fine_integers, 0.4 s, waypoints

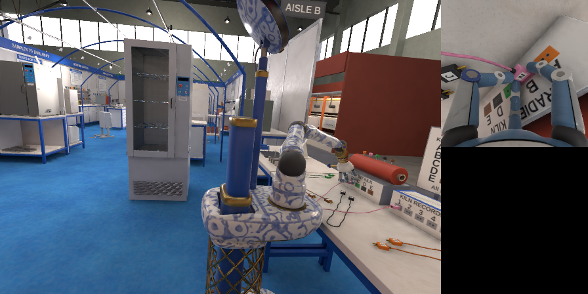R 618 354 901, 43 4 -90, 89 18 43, 25, tips 0 -10 133, 28 16 146, -15 11 147. Base. Camera -327 -796 1325, 11 97 -20, 99 -10 6
61844,35384,90085,17801,21496,4448,2487,0,-983,13251,2817,1587,14623,-1549,1126,14728,0,0,0

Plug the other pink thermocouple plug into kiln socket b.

60940,35376,91453,17706,21592,4468,3173,0,-986,13248,2787,1587,14626,-2727,1087,14438,17,9,-3
